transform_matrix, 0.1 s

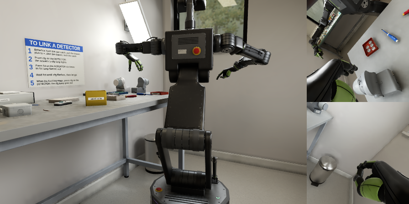R 584 -229 946, 13 25 -96, 44 85 29, 0, tips 33 78 94, 28 110 122, 6 40 64, -10 37 59, -22 37 54. L 399 519 1048, 16 -7 -99, 34 94 -1, 96, tips 16 12 123, 21 -105 124, 4 -106 125, -12 -106 122, -28 -104 102. Base. Camera -1361 -161 988, 95 28 -12, 28 -96 -1
right matrix: -0.887 0.442 0.133 0.584 0.461 0.850 0.254 -0.229 -0.001 0.287 -0.958 0.946; gripper: 0.000; thumb: 0.033 0.078 0.094; index: 0.028 0.110 0.122; middle: 0.006 0.040 0.064; ring: -0.010 0.037 0.059; little: -0.022 0.037 0.054
left matrix: -0.929 0.336 0.157 0.399 0.329 0.942 -0.070 0.519 -0.171 -0.013 -0.985 1.048; gripper: 0.096; thumb: 0.016 0.012 0.123; index: 0.021 -0.105 0.124; middle: 0.004 -0.106 0.125; ring: -0.012 -0.106 0.122; little: -0.028 -0.104 0.102
base: 0.000 0.000 0.000

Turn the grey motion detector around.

right matrix: -0.887 0.442 0.133 0.583 0.462 0.850 0.254 -0.229 -0.001 0.287 -0.958 0.945; index: 0.029 0.110 0.122
left matrix: -0.840 0.513 0.179 0.397 0.501 0.858 -0.111 0.513 -0.211 -0.004 -0.978 1.050; thumb: 0.015 0.012 0.123; middle: 0.004 -0.107 0.126
